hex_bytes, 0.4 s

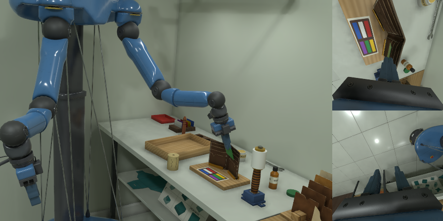R -376 557 1016, 20 97 14, -41 -4 91, 38. L 308 519 1503, 33 94 8, 92 -34 21, 0. Base. Camera 1464, 2 24 97, 100 -6 0

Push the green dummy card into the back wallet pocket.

80080080080080080097B80587A846800800800FFF800800800
